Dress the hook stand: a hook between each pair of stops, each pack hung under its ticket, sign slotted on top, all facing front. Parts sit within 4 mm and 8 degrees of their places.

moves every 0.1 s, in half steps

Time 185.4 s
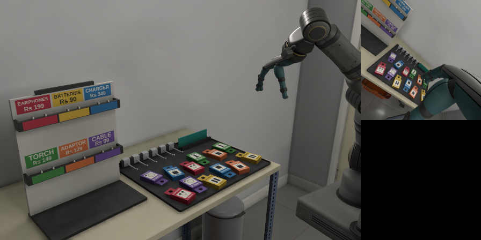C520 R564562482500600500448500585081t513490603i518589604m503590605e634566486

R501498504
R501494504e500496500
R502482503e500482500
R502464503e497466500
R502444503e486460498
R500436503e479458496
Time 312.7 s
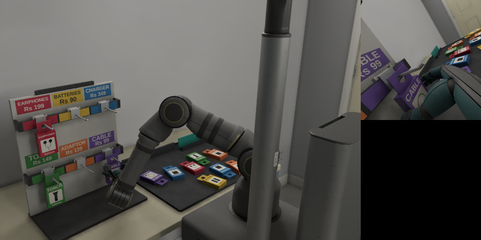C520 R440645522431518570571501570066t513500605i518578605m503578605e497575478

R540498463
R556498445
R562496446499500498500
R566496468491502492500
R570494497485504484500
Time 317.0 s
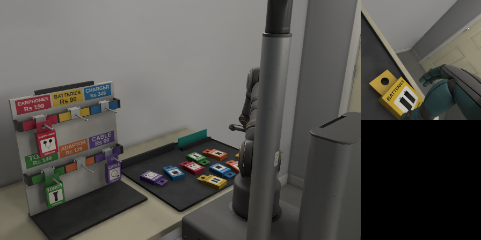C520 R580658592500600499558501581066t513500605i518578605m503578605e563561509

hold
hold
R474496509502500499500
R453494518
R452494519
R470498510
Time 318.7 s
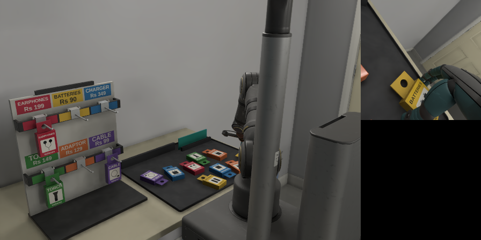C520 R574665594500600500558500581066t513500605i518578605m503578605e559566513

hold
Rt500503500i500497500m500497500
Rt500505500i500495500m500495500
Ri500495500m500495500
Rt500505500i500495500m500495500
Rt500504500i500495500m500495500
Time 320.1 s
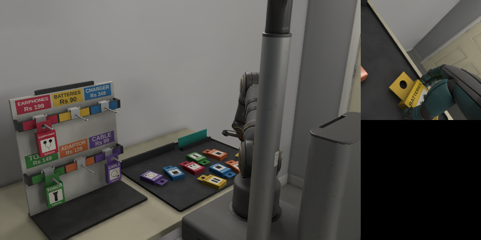C520 R574665594500600500558500581051t513507605i518570605m504571605e559565513

R461434494504504502500
R428438487508508504500
R393454481510512507500
R372466473513512508500
R365476467513512508500
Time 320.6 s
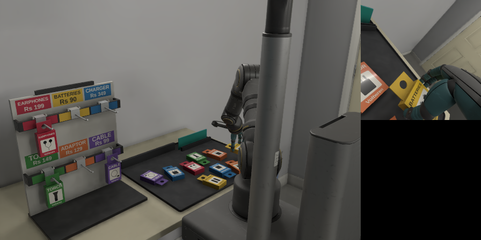C520 R559653592497600506562497578051t513507605i518570605m504571605e553557507

R364480462513512508500
R366480456514512509500
R368478452514512509500
R371476445514510509500
R374474439514510509500
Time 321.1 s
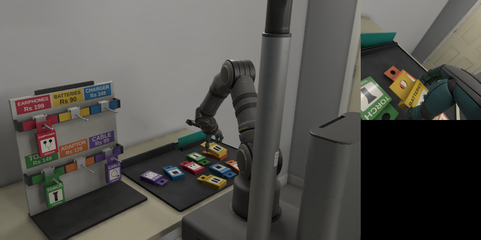C520 R531649583492598517569493572051t513507605i518570605m504571605e542553500

R375472434517508510500
R379470429518508511500
R382468423518506511500
R389466419520506513500
R392466413520506513500
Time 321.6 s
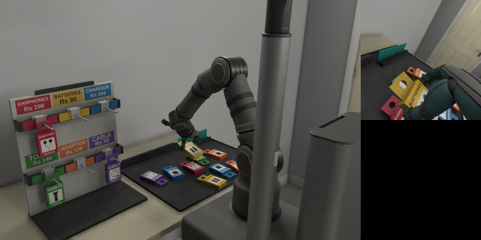C520 R506642568486594530573490567051t513507605i518570605m504571605e534549492

R396464408521504514500
R399464406520504517500
R404462402522502519500
R407460400523502520500
R412460396524500519500
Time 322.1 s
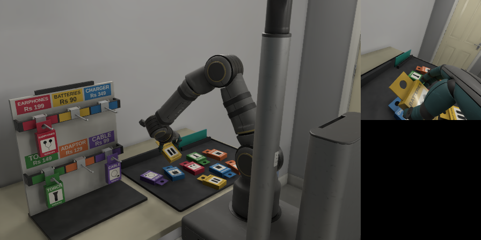C520 R485635549476586545576489563051t513507605i518570605m504571605e530547483

R416458395526498521500
R419458393525498524500
R424454392528498527500
R425452391529498528500
R425448391530496530500
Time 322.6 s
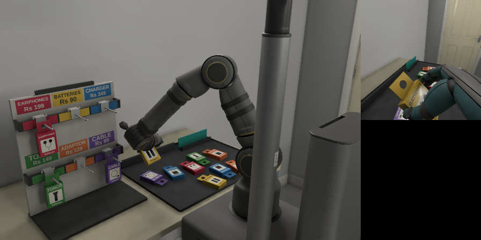C520 R468625527462570560578490562051t513507605i518570605m503571605e526546475

R427446393530494533500
R429442396531494534500
R433442398532494536500
R437440403532492536500
R442440406532492536500
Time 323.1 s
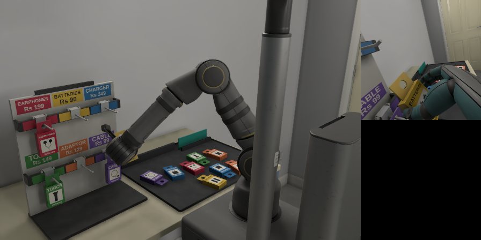C520 R452612505445544571577494563051t513507605i518570605m503571605e519548468

R444440412532492536500
R446440418533492538500
R446442425533490538500
R446444438532490536500
R441458472526492528500
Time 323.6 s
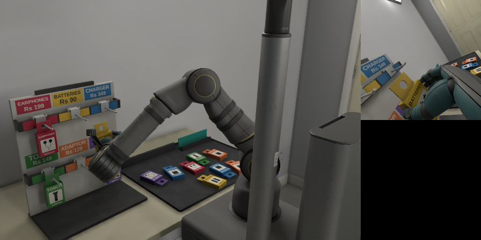C520 R440599488433511573574499567051t513507605i518570605m503571605e512553462

R442472506517496520500
R456486521
R476494518
R493498508
hold
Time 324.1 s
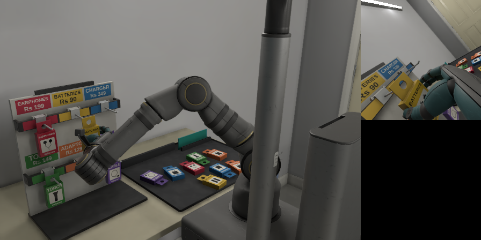C520 R432595489432500573573500568051t513507605i518570605m503571605e507557461

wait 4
R502498503
hold
hold
R502500503
hold
hold
R497496510501496502500
R492496519501494504500
R482498529
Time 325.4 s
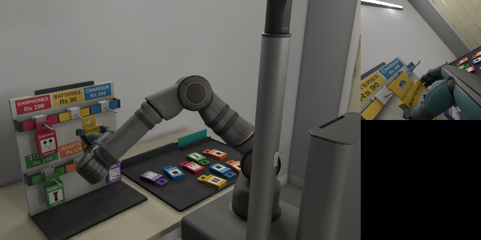C520 R432595490430499572572500570051t513507605i518570605m503571605e507557461

R472502536
R462504543
R457504550
R456504551
R462504546
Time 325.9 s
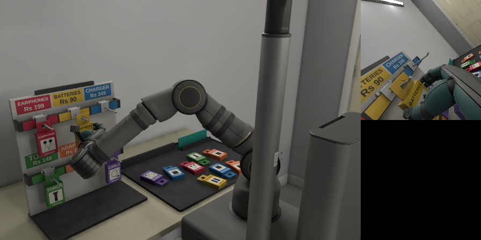C520 R424596498430498571571501570051t513507605i518570605m503571605e504560464

R474506532
R488506517
hold
hold
hold
R501496502
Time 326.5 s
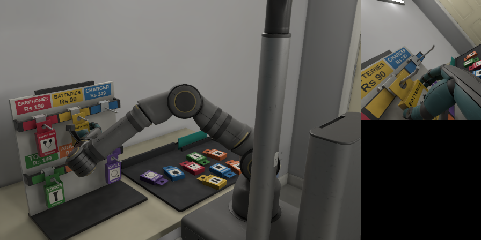C520 R421597502430498571571501570051t513507605i518570605m503571605e502563465

R501494502
R500494503
R499496506
R499500506
R501504504
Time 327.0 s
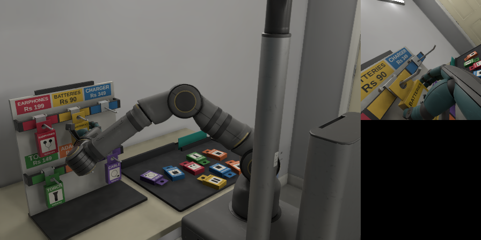C520 R420596502430499571571501570051t513507605i518570605m503571605e502563465

hold
hold
hold
Rt501510500i499493500m500496500
Rt500504500i500498500m500499500
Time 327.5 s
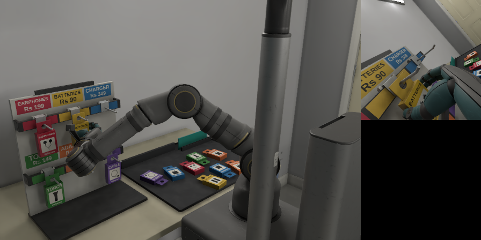C520 R420597503430498571571501570051t513507605i518570605m503571605e502563465

Rt500499500i500501500m500501500
Rt500499500i500501500m500502500
Rt500498500i500502500m500502500
Rt500498500i500502500m500503500
Rt500495500i500507500m500505500
Ri500506500
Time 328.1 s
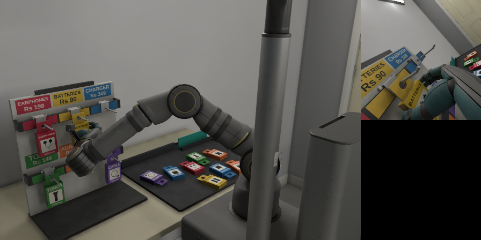C520 R420597503430498571571501570061t513502605i518576605m503576605e502563465

Rt500497500i500504500
hold
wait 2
R521498482
R540498460
R557498442
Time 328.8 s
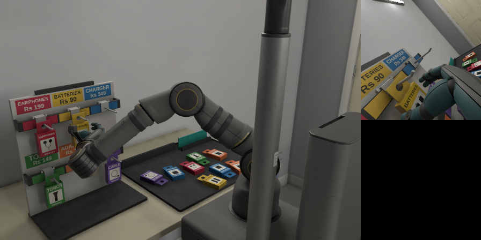C520 R424597499429499571571501571065t513500605i518578605m503578605e503562464

R563500447499502498500
R566516478492504489500
R569534515484508479500
R569552558477512470500
R566562588474514465500
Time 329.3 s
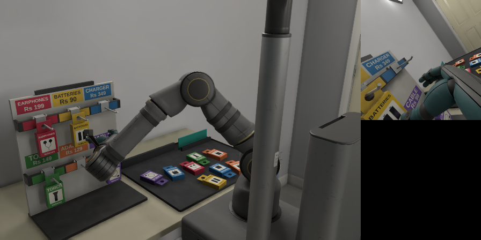C520 R438603499433513573574498568065t513500605i518578605m503578605e509555464

R564568605472514463500
R563568610472514463500
R564568612472512463500
R564564612472512463500
R565562613471510464500
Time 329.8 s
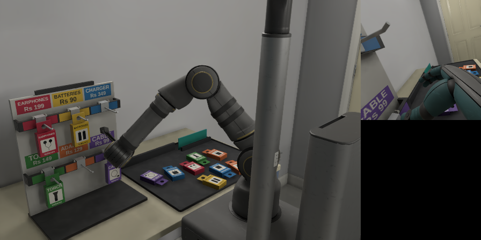C520 R451618521447543573578491562065t513500605i518578605m503578605e515552472

R568560614468510464500
R571556617466510465500
R573550617466510465500
R576544618465508466500
R578540617465506466500
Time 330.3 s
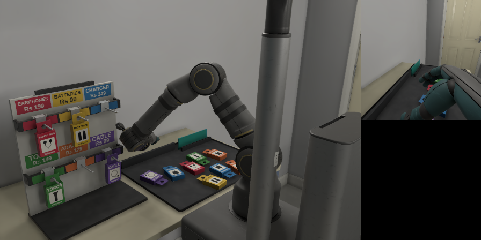C520 R466630545466570563579485559065t513500605i518578605m503578605e519552482

R582536616463504468500
R587532615462502469500
R593530613463502470500
R597528609461500472500
R601528604462500473500
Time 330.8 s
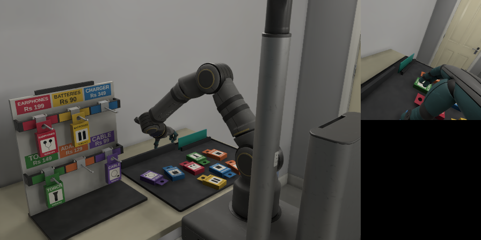C520 R485638567485590541577485562065t513500605i518578605m503578605e524554492

R606526601462498473500
R609526595464496475500
R613524593465494476500
R616524588464494479500
R620524583464494479500
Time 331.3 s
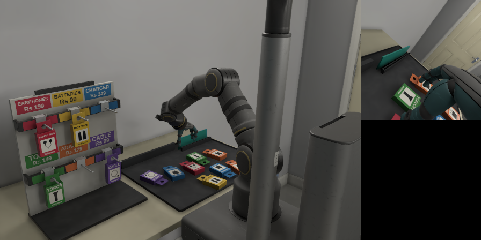C520 R508643586500599516573489568065t513500605i518578605m503578605e531560504

R623526577466492481500
R625528573466490481500
R626530568467490482500
R621536561468490484500
R598552547475492486500
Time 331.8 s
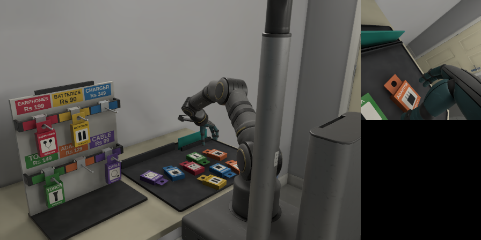C520 R534650600513599492568497574065t513500605i518578605m503578605e541571515

R566564531483494490500
R532554516491496494500
R512530506
hold
hold
hold
